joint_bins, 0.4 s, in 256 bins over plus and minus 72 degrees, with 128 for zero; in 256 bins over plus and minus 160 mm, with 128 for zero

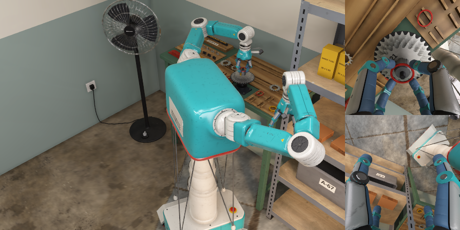R joints 86 93 -41 137 -50 103 163, 254 -298 260, 0 0 -100, 0 100 0, 126, tips 0 -73 123, 72 0 123, 0 72 123, -72 0 123. L joints 68 78 -51 123 -81 97 -7, 376 306 137, -1 1 -100, 37 -93 -1, 39, tips 0 25 123, 26 0 123, 0 -27 123, -27 0 123. Torso joints 415. Base. Camera -471 -1231 1263, 20 74 -64, 95 -31 -7

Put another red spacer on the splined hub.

128 128 128 128 128 128 128 255 128 128 128 128 128 128 128 128 128 128 128 128 127 128 128 129 127 127 128 50 128 128 128 128 128 128 128 128 128 128 128 128 128 128 128 128
